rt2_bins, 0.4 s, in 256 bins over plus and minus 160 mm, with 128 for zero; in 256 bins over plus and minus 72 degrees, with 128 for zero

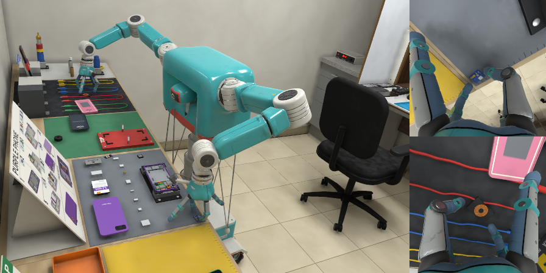R 382 -560 37, 5 7 -100, 80 -60 0, 62, tips 0 -38 123, 92 0 112, 0 38 123, -92 0 112. L 335 525 19, 0 1 -100, 2 -100 -1, 33, tips 0 23 123, 96 0 108, 0 -23 123, -92 0 112. Base. Camera 833 1233 740, -50 -73 -46, -85 52 11

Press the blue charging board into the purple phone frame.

0 128 128 128 128 128 128 129 128 128 128 128 128 128 128 128 128 128 128 128 127 131 123 128 128 129 189 128 128 128 128 128 128 128 128 128 128 128 128 128 128 128
